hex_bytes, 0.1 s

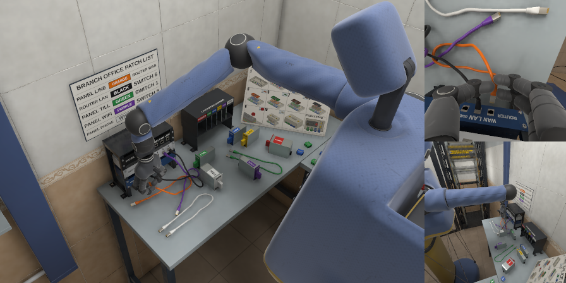R -236 1135 979, 0 100 9, -68 7 -73, 0, tips 0 -13 159, 15 6 160, -15 12 160. Base. Camera 1205, 0 67 74, 100 -1 0

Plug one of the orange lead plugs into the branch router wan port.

7F37FD805800800800FFF8007EC80D80081380780080D807800800800
